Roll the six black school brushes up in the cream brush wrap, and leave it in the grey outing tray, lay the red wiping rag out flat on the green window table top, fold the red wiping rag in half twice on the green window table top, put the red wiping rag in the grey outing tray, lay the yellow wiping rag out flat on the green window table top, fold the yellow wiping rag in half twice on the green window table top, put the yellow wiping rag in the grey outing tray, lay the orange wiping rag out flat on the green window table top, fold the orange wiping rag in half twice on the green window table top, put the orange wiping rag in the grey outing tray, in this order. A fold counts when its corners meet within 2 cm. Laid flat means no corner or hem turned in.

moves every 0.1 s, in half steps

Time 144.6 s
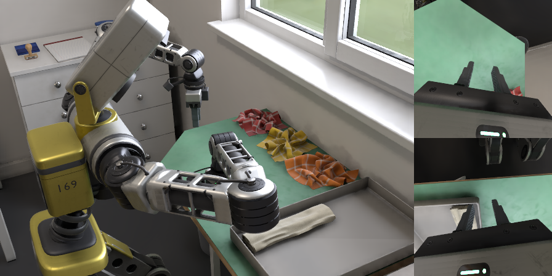C530 R501704501500600500444500583040e515638431 L479694613500600500506500600041e412625637

hold
hold
hold
B500500502
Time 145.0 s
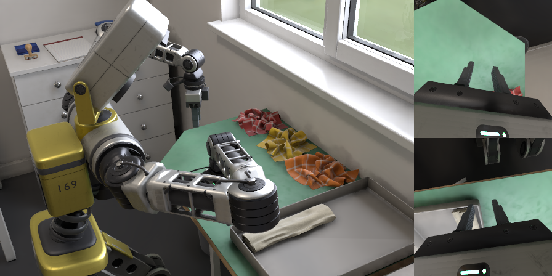C530 R501704501500600500448500586040e515638431 L479694613500600500506500600041e412625637

B500500509
B500500520
B500500532
L497500501 B500500543
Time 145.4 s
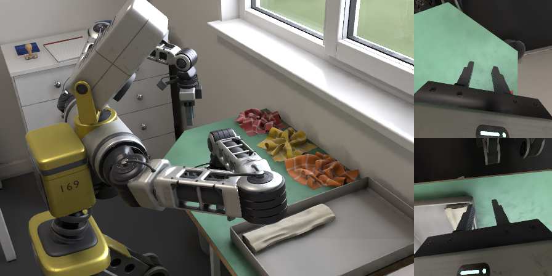C530 R501704507500600500442500582040e519638437 L472694617500600500499500600041e406625637

B500500553
B500500562
R499500502 B500500569
B500500574
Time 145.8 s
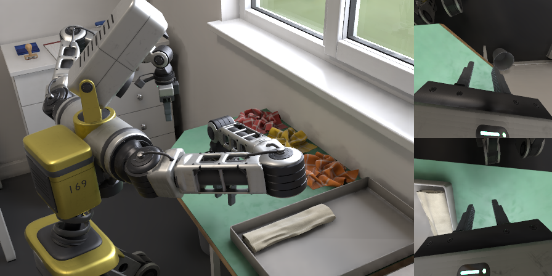C530 R501704524500600500428500569040e531638456 L451694626500600500480500598041e383626633

B500500577
B500500579
B500500579
B500500577
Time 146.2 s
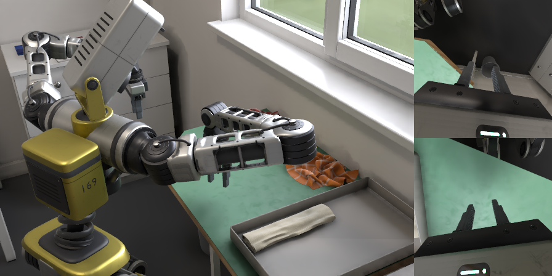C530 R496704543500600500414500551040e541638485 L423694631500600500458500591041e356626622

B500500572
B500500566
L500500500 B500500559
B500500550
